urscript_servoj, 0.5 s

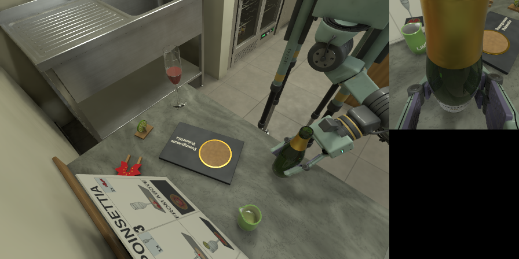R joints -80 60 60 135 95 78 0, 670 8 947, 58 -55 -60, -69 -72 -1, 53. Torso joints 608. Base. Camera 1008 -44 1434, -49 -35 -80, -53 85 -4
servoj([-1.4010, 1.0464, 1.0552, 2.3545, 1.6630, 1.3643, -0.0062])
rq_move(143)
set_torso([0.608])
set_base([0.000, 0.000, 0.0000])

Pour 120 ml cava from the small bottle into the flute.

servoj([-1.1331, 1.2058, 1.0239, 2.3567, 1.7254, 1.2923, -0.0201])
rq_move(165)
set_base([0.000, 0.000, -0.0003])
